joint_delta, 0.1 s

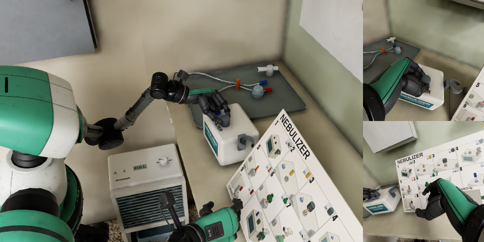R joints 42 73 -30 138 44 -35 99, 500 -100 143, 26 81 -52, 96 -19 20, 28, tips 15 17 125, 15 76 125, 6 44 74, -10 40 66, -21 39 60. L joints 37 33 -2 127 29 -85 80, 578 221 141, 49 -58 -65, -77 -63 -2, 10, tips 14 -30 124, 15 -67 125, 7 -43 71, -10 -40 63, -21 -40 56. Torso joints 174. Base. Camera 363 -643 867, 8 77 -64, 99 -15 -7

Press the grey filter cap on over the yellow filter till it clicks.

R499502501501499502501501t500500500i500500500m500500500r500500500l501500500 L508500499500502494501490t503473489i505528489m500500498r500500498l501499498
